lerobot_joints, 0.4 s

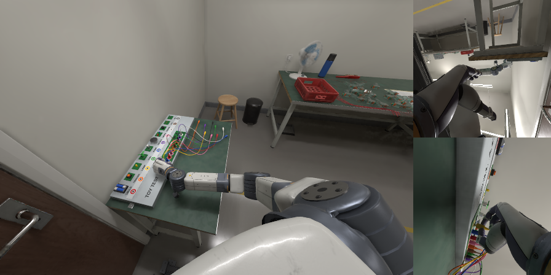R joints 30 20 -63 84 -35 -40 8, 637 -62 804, 81 -39 -43, 46 89 5, 0, tips 17 35 106, 19 56 108, 6 45 63, -11 43 56, -22 41 51. L joints -41 13 11 53 144 -107 56, 92 278 746, 68 -20 70, -24 85 47, 96, tips 15 12 123, 21 -106 124, 4 -106 125, -13 -107 122, -28 -104 102. Torso joints 731. Base. Head -30 44. Camera 120 -41 1446, 62 -35 -70, -50 -87 0
{"right_j1.pos": 29.9, "right_j2.pos": 20.5, "right_j3.pos": -63.2, "right_j4.pos": 83.9, "right_j5.pos": -34.7, "right_j6.pos": -40.2, "right_j7.pos": 8.5, "right_grip.pos": 0, "right_thumb_x.pos": 17.4, "right_thumb_y.pos": 35.2, "right_thumb_z.pos": 106.0, "right_index_x.pos": 18.5, "right_index_y.pos": 56.1, "right_index_z.pos": 108.0, "right_middle_x.pos": 6.4, "right_middle_y.pos": 44.6, "right_middle_z.pos": 62.7, "right_ring_x.pos": -10.5, "right_ring_y.pos": 42.8, "right_ring_z.pos": 56.1, "right_little_x.pos": -21.9, "right_little_y.pos": 41.5, "right_little_z.pos": 51.2, "left_j1.pos": -41.0, "left_j2.pos": 12.9, "left_j3.pos": 11.2, "left_j4.pos": 53.3, "left_j5.pos": 144.2, "left_j6.pos": -106.6, "left_j7.pos": 56.4, "left_grip.pos": 100, "left_thumb_x.pos": 15.0, "left_thumb_y.pos": 12.0, "left_thumb_z.pos": 123.1, "left_index_x.pos": 21.1, "left_index_y.pos": -105.6, "left_index_z.pos": 124.2, "left_middle_x.pos": 4.0, "left_middle_y.pos": -106.2, "left_middle_z.pos": 125.3, "left_ring_x.pos": -12.5, "left_ring_y.pos": -106.9, "left_ring_z.pos": 121.5, "left_little_x.pos": -28.2, "left_little_y.pos": -104.4, "left_little_z.pos": 102.2, "t1.pos": 730.8, "forward.pos": 0.0, "left.pos": 0.0, "turn_left.pos": 0.0, "pan.pos": -29.7, "tilt.pos": 44.5}

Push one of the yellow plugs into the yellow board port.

{"right_j1.pos": 29.5, "right_j2.pos": 20.3, "right_j3.pos": -63.1, "right_j4.pos": 83.2, "right_j5.pos": -35.3, "right_j6.pos": -39.7, "right_j7.pos": 9.1, "right_grip.pos": 0, "right_thumb_x.pos": 20.0, "right_thumb_y.pos": 51.9, "right_thumb_z.pos": 96.4, "right_index_x.pos": 22.0, "right_index_y.pos": 40.1, "right_index_z.pos": 97.6, "right_middle_x.pos": 6.4, "right_middle_y.pos": 44.6, "right_middle_z.pos": 62.6, "right_ring_x.pos": -10.3, "right_ring_y.pos": 42.8, "right_ring_z.pos": 56.3, "right_little_x.pos": -21.1, "right_little_y.pos": 40.6, "right_little_z.pos": 52.0, "left_j1.pos": -41.0, "left_j2.pos": 12.9, "left_j3.pos": 11.2, "left_j4.pos": 53.5, "left_j5.pos": 144.2, "left_j6.pos": -106.4, "left_j7.pos": 56.5, "left_grip.pos": 100, "left_thumb_x.pos": 15.0, "left_thumb_y.pos": 12.0, "left_thumb_z.pos": 123.1, "left_index_x.pos": 21.1, "left_index_y.pos": -105.6, "left_index_z.pos": 124.2, "left_middle_x.pos": 4.0, "left_middle_y.pos": -106.2, "left_middle_z.pos": 125.3, "left_ring_x.pos": -12.6, "left_ring_y.pos": -106.9, "left_ring_z.pos": 121.5, "left_little_x.pos": -28.2, "left_little_y.pos": -104.4, "left_little_z.pos": 102.2, "t1.pos": 730.5, "forward.pos": 0.0, "left.pos": 0.0, "turn_left.pos": 0.0, "pan.pos": -29.6, "tilt.pos": 44.5}
